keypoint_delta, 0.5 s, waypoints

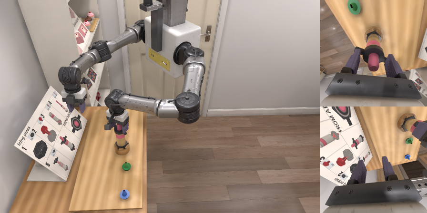R -376 735 833, -1 99 -10, 99 0 -10, 42. L -191 844 824, 0 100 0, -89 0 45, 63. Base. Camera 1031, 1 65 76, 100 -1 0

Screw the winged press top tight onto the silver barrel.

R500500500 L500500500505500417495500583 B500500500
